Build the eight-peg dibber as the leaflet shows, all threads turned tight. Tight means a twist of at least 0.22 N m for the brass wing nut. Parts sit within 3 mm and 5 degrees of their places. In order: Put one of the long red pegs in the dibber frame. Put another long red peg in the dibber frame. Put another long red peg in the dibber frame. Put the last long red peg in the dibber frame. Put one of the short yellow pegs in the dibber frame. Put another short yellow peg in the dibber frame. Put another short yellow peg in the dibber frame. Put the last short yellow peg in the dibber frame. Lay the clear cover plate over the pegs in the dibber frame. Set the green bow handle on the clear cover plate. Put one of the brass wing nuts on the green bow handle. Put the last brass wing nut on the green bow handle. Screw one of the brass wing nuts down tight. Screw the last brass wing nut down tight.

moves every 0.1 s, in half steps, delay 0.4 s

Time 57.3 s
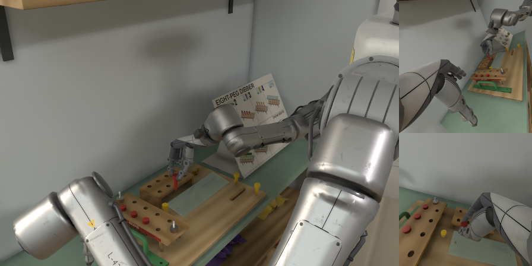C526 R485655495475594476432500573004t516536634i517566635m507547569r489545562e590627528 L449633410506593535511534407104t509510633i525388635m507387635r489387631e513617318

R479500409500502500500e451510431
R486500429e462506444
R493498453500502502500e474502463
R497498477
hold
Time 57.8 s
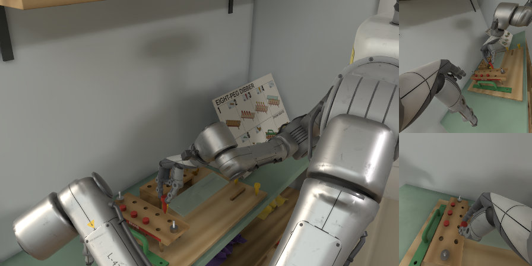C526 R478655468474594477434500575005t516536634i517566635m507549568r489546560e576631509 L449633410506593535511534407104t509510633i525388635m507387635r489387631e513617318

hold
R503498503
hold
hold
hold
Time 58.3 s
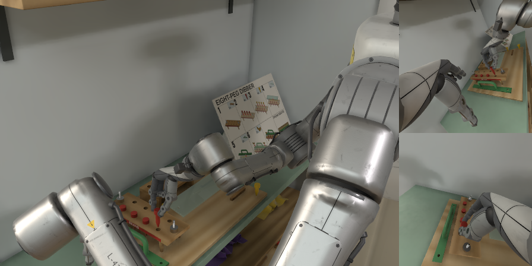C526 R476655459473594478435500576005t516536634i517566635m507549568r488546560e573632504 L449633410506593535511534407104t509510633i525388635m507387635r489387631e513617318

hold
R503498503
hold
R503498503
R504498501
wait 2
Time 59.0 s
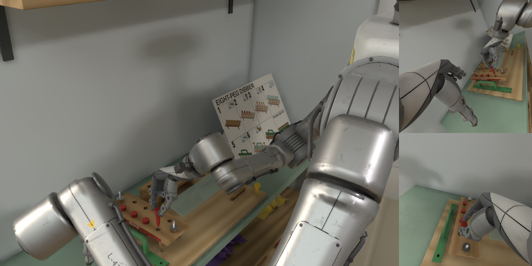C526 R476655459473594477435500576005t516536634i517566635m507549568r488546560e573632504 L449633410506593535511534407104t509510633i525388635m507387635r489387631e513617318

R502506500
R502516499
R504530499
R504542501
R504544501
R504538501e504502499
